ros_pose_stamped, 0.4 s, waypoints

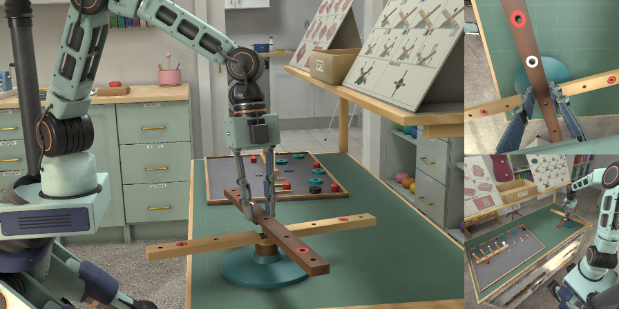R 457 -298 856, 4 -17 -99, 98 22 1, 31. Base. Camera 336 -1324 1204, 7 97 -22, 100 -8 -4
pose: {position: {x: 0.4570, y: -0.2983, z: 0.8563}, orientation: {x: 0.622, y: 0.779, z: -0.052, w: 0.069}}
gripper: {position: 0.0310}
base: {forward: 0.0000, left: 0.0000, turn_left: 0.000}

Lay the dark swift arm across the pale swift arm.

pose: {position: {x: 0.4570, y: -0.2983, z: 0.8403}, orientation: {x: 0.618, y: 0.781, z: -0.052, w: 0.070}}
gripper: {position: 0.0183}
base: {forward: 0.0000, left: -0.0001, turn_left: 0.000}
